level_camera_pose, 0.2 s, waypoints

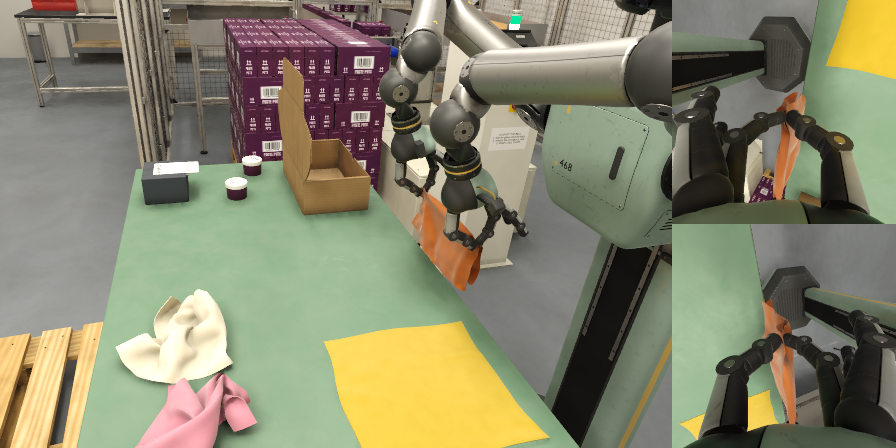R 209 440 987, 33 94 9, 91 -34 24, 0, tips 0 -12 145, 23 78 145, 0 4 146, -23 78 145. L 273 440 762, 34 94 9, -90 35 -25, 0, tips 0 11 143, 23 -78 145, 0 -5 142, -23 -78 145. Base. Camera 587, 2 48 88, 100 -4 0
R552610497533594509591466524000t500500500i500500500m500500500r500500500 L568610440534594509410535475000t500500500i500500500m500500500r500500500 B500500500

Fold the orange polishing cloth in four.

R561617499540591510588459523000t500527483m500461471r500501500 L577617443540591510412542476000t500478487i500499499m500530480r500499500
